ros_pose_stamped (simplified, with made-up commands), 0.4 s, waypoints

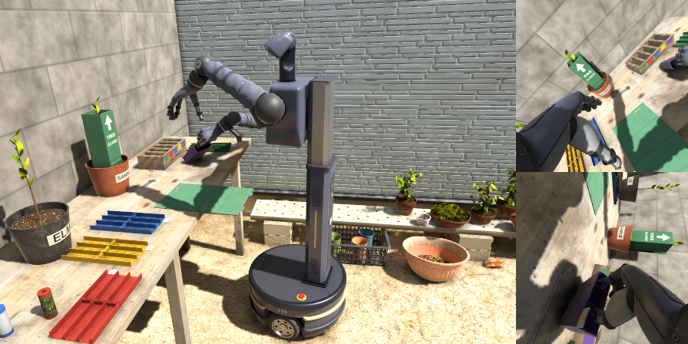R 504 35 96, 74 -20 -64, 26 97 0, 23, tips 15 19 124, 15 71 125, 6 43 70, -10 41 63, -21 40 57. L 318 411 351, 0 0 -100, -100 0 0, 96, tips 15 12 123, 21 -106 124, 4 -106 125, -13 -107 122, -28 -104 102. Base. Camera -461 1580 688, 36 -85 -39, -93 -38 -4
right_pose: {position: {x: 0.5040, y: 0.0352, z: 0.0958}, orientation: {x: 0.117, y: 0.898, z: -0.056, w: 0.420}}
right_gripper: {position: 0.0230}
right_thumb: {thumb_x: 0.0149, thumb_y: 0.0193, thumb_z: 0.1241}
right_index: {index_x: 0.0153, index_y: 0.0712, index_z: 0.1253}
right_middle: {middle_x: 0.0061, middle_y: 0.0434, middle_z: 0.0704}
right_ring: {ring_x: -0.0099, ring_y: 0.0408, ring_z: 0.0627}
right_little: {little_x: -0.0211, little_y: 0.0399, little_z: 0.0569}
left_pose: {position: {x: 0.3185, y: 0.4109, z: 0.3508}, orientation: {x: -0.707, y: 0.707, z: 0.000, w: 0.000}}
left_gripper: {position: 0.0960}
left_thumb: {thumb_x: 0.0150, thumb_y: 0.0120, thumb_z: 0.1231}
left_index: {index_x: 0.0211, index_y: -0.1057, index_z: 0.1242}
left_middle: {middle_x: 0.0040, middle_y: -0.1062, middle_z: 0.1253}
left_ring: {ring_x: -0.0126, ring_y: -0.1069, ring_z: 0.1215}
left_little: {little_x: -0.0282, little_y: -0.1044, little_z: 0.1022}
base: {forward: 0.0000, left: 0.0000, turn_left: 0.000}

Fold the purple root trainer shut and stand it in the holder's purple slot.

right_pose: {position: {x: 0.5089, y: 0.0339, z: 0.0989}, orientation: {x: 0.119, y: 0.909, z: -0.053, w: 0.395}}
right_gripper: {position: 0.0079}
right_thumb: {thumb_x: 0.0149, thumb_y: 0.0233, thumb_z: 0.1241}
right_index: {index_x: 0.0154, index_y: 0.0690, index_z: 0.1250}
right_middle: {middle_x: 0.0061, middle_y: 0.0435, middle_z: 0.0703}
right_ring: {ring_x: -0.0099, ring_y: 0.0410, ring_z: 0.0624}
right_little: {little_x: -0.0211, little_y: 0.0399, little_z: 0.0558}
left_pose: {position: {x: 0.3179, y: 0.4109, z: 0.3510}, orientation: {x: -0.707, y: 0.707, z: 0.000, w: 0.000}}
base: {forward: -0.0003, left: 0.0000, turn_left: 0.000}
